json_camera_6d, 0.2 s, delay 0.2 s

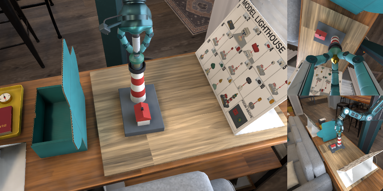R -22 -136 745, 1 60 80, -7 -80 60, 17, tips 0 -16 153, 14 8 153, -15 9 153. Base. Camera 792, -1 -60 -80
{"arm": {"position": [-0.022, -0.136, 0.745], "rotation": [-0.998, 0.056, -0.035, -0.066, -0.800, 0.597], "gripper": 0.017, "thumb": [0.000, -0.016, 0.153], "index": [0.014, 0.008, 0.153], "middle": [-0.015, 0.009, 0.153]}, "base": [0.000, 0.000, 0.000]}

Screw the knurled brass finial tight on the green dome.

{"arm": {"position": [-0.022, -0.136, 0.745], "rotation": [-0.665, 0.602, -0.441, -0.747, -0.531, 0.401], "gripper": 0.024, "thumb": [0.000, -0.020, 0.152], "index": [0.018, 0.010, 0.152], "middle": [-0.019, 0.011, 0.152]}, "base": [0.000, 0.000, 0.000]}
